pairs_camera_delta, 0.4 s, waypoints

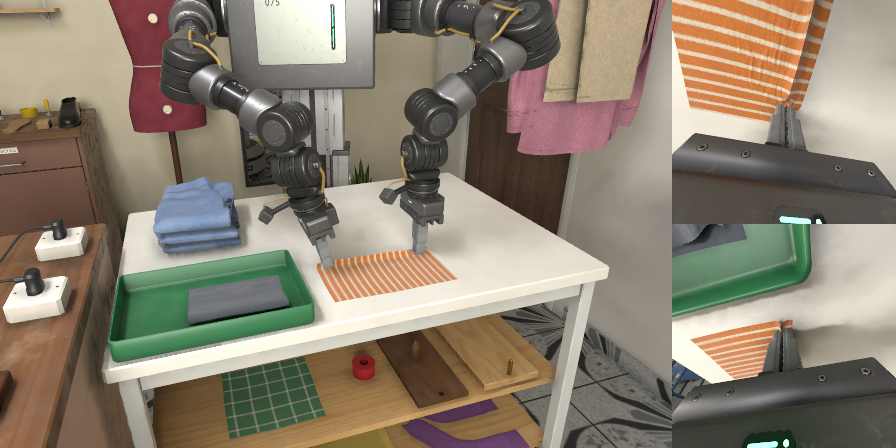R -19 75 1008, 25 85 45, -29 -38 88, 2. L 176 49 1060, 2 91 41, -29 -38 88, 2. Base. Camera 1313, -2 -91 -41

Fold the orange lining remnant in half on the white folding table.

R: position x=-3 y=-21 z=-5 rotation rx=+0.0 ry=+0.0 rz=+0.2 grip=-2 | L: position x=-3 y=-21 z=-6 rotation rx=-0.2 ry=-0.1 rz=+0.1 grip=-2 | base forward=+0 left=+0 turn_left=+0.0
